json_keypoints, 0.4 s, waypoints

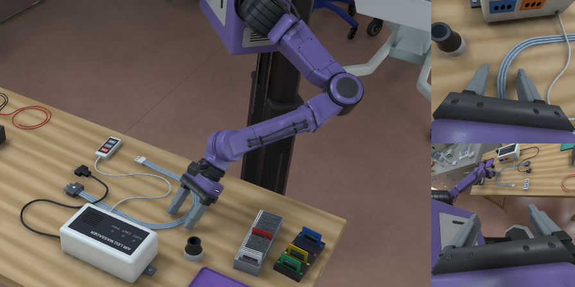R 352 -95 437, 5 79 -61, 87 -33 -36, 94. L 378 569 18, 59 26 -77, 40 -92 0, 54. Camera 707 1644 1101, -28 -75 -60, -95 30 7
{"right": {"points": [346.2, -189.5, 510.6, 302.4, -75.7, 457.7, 401.9, -113.5, 416.9]}, "left": {"points": [307.6, 538.6, 110.5, 392.7, 535.2, 18.1, 363.2, 603.3, 18.3]}}

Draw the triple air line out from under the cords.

{"right": {"points": [346.8, -189.0, 510.2, 303.1, -75.3, 457.4, 402.5, -113.1, 416.5]}, "left": {"points": [307.7, 539.1, 109.5, 390.0, 542.6, 17.2, 365.6, 597.9, 17.4]}}
